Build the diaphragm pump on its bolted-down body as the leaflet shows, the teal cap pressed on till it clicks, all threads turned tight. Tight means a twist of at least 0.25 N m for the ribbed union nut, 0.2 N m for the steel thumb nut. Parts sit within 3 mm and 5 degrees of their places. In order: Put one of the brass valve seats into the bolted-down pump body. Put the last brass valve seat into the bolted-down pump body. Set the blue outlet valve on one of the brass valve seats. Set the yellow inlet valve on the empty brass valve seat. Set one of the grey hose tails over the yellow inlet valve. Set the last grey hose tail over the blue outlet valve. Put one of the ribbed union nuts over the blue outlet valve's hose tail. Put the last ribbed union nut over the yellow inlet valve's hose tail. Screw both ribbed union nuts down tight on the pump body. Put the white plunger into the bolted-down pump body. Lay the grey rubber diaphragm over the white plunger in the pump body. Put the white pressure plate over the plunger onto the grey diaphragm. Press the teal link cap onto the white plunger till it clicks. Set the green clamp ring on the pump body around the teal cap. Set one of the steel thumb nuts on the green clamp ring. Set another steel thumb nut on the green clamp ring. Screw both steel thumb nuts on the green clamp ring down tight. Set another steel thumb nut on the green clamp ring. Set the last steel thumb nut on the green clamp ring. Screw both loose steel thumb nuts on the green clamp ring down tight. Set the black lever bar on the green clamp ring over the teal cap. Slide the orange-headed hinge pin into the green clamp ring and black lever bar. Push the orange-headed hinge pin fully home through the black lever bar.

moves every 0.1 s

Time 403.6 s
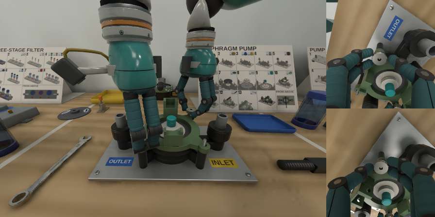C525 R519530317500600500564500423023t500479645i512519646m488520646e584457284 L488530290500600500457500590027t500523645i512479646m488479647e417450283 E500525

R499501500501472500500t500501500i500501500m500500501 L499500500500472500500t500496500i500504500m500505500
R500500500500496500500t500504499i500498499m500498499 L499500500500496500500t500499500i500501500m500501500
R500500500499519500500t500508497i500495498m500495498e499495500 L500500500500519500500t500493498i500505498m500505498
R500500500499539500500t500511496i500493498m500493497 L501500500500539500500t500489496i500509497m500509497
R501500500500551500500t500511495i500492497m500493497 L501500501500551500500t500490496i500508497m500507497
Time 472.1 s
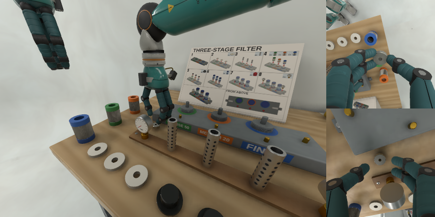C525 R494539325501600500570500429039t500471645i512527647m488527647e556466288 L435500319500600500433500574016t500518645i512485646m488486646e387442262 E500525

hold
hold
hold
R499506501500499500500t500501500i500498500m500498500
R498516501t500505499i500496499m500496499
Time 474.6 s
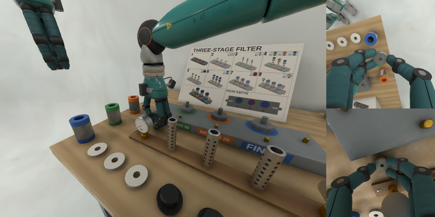C525 R493546326500600500570500429017t500484645i512518646m488517646e555471288 L435500319500600500433500574016t500518645i512485646m488486646e387442262 E500525

hold
Rm500497499
Ri500496499
R500502500
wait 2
R500500500 Li500507497
hold
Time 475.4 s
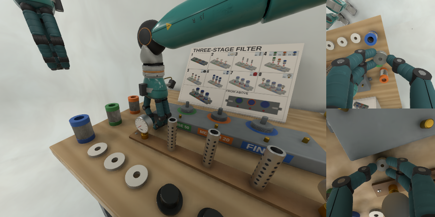C525 R493546326500600500570500429015t500485645i512517646m488516646e555471288 L435500319500600500433500574016t500518645i512485646m488486646e387442262 E500525

hold
hold
R500500500
hold
Ri500495498m500496499
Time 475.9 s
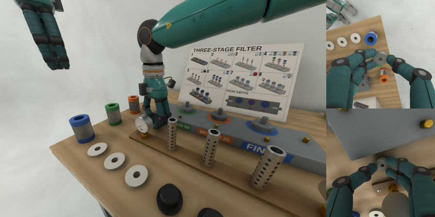C525 R493546326500600500570500429013t500485645i512517646m488515646e555471288 L435500319500600500433500574016t500518645i512485646m488486646e387442262 E500525

hold
Rm500497499
R500501500t500502499i500498500m500499500
R500502500500501500500t500499500i500501501m500501500
Rt500498500i500503501m500503500
R501502500500500500500t500497500i500504500m500504500
Rt500496500i500505500m500505500
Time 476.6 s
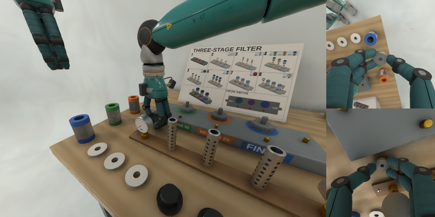C525 R493546326500600500570500429019t500483645i512519647m488518646e555471288 L435500319500600500433500574016t500518645i512485646m488486646e387442262 E500525

Rt500489500i500510500m500510501
R500495500t500487500m500511501
R500485499t500491500i500505500m500507500
R500480500m500503500
R500481500
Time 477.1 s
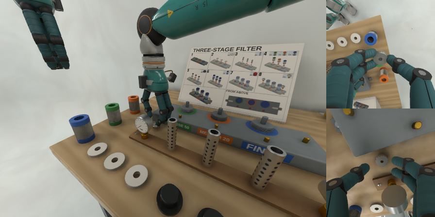C525 R493540326500600500570500429039t500471646i512527647m488527646e556468288 L435500319500600500433500574016t500518645i512485646m488486646e387442262 E500525

R500488499
R500495500
hold
hold
Rt500501500i500499500
R500507500t500503500i500498500m500498500
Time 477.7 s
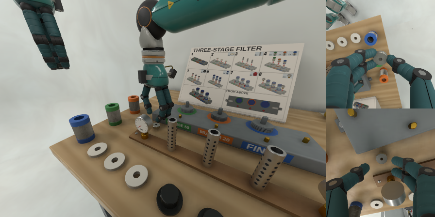C525 R493538325500600500570500429039t500471646i512527647m488527646e556466288 L435500319500600500433500574016t500518645i512485646m488486646e387442262 E500525

R501516499t500506498i500495499m500496499
R501521499t500502500i500498500m500498500
R500519500t500499500i500501500m500500501
R500513500i500502501m500501501
R500506500
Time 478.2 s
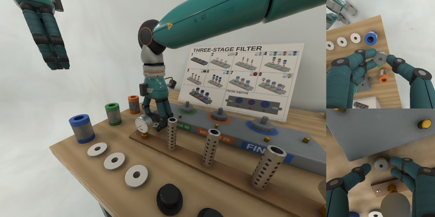C525 R493547325500600500570500429035t500474645i512526646m488526647e555471288 L435500319500600500433500574016t500518645i512485646m488486646e387442262 E500525

R500502500
R500502500
hold
R500501500i500498499m500498499
Rt500504500i500494499m500494499
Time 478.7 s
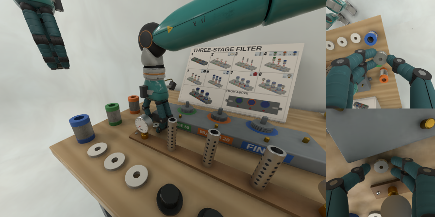C525 R493548325500600500570500429036t500473645i512526647m488526647e555472288 L435500319500600500433500574016t500518645i512485646m488486646e387442262 E500525

Ri500494500m500494500
Rt500504500
Rt500504500i500496500m500496500
Rt500504500i500495500m500495500
Rt500504500i500495500m500495500
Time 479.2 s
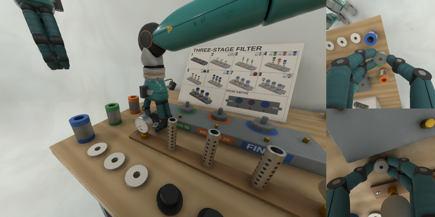C525 R493548325500600500570500429023t500479645i512519647m488519647e555472288 L435500319500600500433500574016t500518645i512485646m488486646e387442262 E500525

Rt500504500i500495500m500495500
Rt500504500i500495500m500495500
R500501500t500499500i500499500m500494500
Rt500502499i500497499m500498499
Rt500506498i500495498m500496498
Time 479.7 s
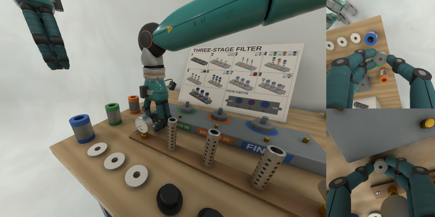C525 R493548325500600500570500429018t500480646i512516647m488514647e555472288 L435500319500600500433500574016t500518645i512485646m488486646e387442262 E500525

Rt500509497i500494498
Rt500507498i500496499m500497499 Lt500491497i500506498
Ri500495499
Ri500495498
Rm500496498
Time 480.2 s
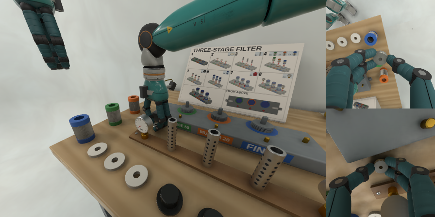C525 R493548325500600500570500429017t500481645i512515647m488514647e555472288 L435500319500600500433500574016t500518645i512485646m488486646e387442262 E500525

Rt500507498
R500491500
R500477500
R500461501m500495499
R500452500499499500500i500494498
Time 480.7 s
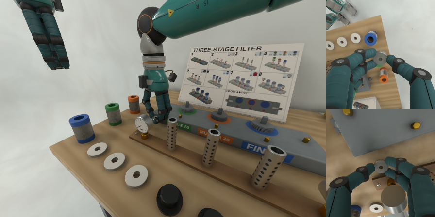C525 R493538325500600500570500429016t500482645i512516647m488514646e556467288 L435500319500600500433500574016t500518645i512485646m488486646e387442262 E500525

R501447499499497500500 L509500500
R502446498500495500500t500507497m500495498 L524500500
R507451491500494500500i500493498 L539500499
R514456480499494500500 L549500499
R522467469499494500500t500508498 L553500498
